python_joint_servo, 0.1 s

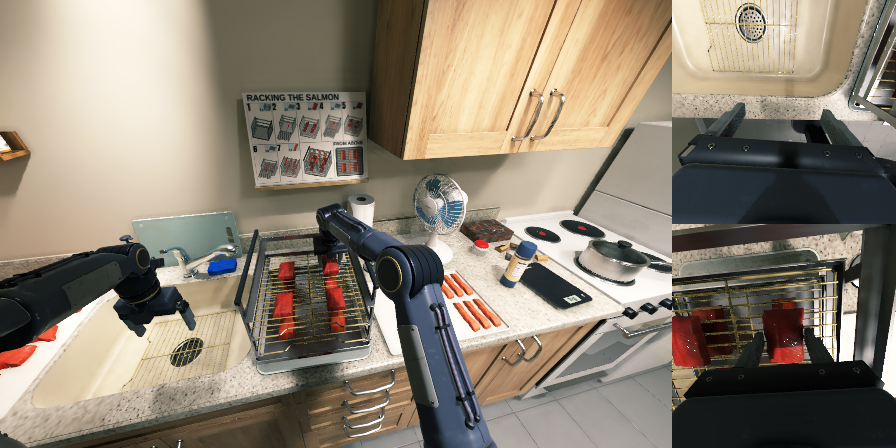R joints -19 57 -4 48 -20 69 20, 675 -75 339, 23 0 -97, 1 -100 0, 58. L joints 14 19 1 88 -21 69 -6, 462 369 358, 0 0 -100, 0 -100 0, 110. Torso joints 582. Base. Head -8 32. Camera 63 -11 887, 84 -12 -53, -14 -99 0
right.servo_j([-0.325, 1.000, -0.073, 0.830, -0.357, 1.198, 0.355])
right.gripper.move(0.058)
left.servo_j([0.247, 0.338, 0.015, 1.532, -0.368, 1.210, -0.109])
left.gripper.move(0.110)
torso.move(0.582)
base.move(0.000, 0.000, 0.000)
head.move(-0.139, 0.560)

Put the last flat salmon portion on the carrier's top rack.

right.servo_j([-0.319, 1.006, -0.075, 0.852, -0.359, 1.170, 0.358])
right.gripper.move(0.054)
left.servo_j([0.247, 0.339, 0.015, 1.531, -0.368, 1.210, -0.109])
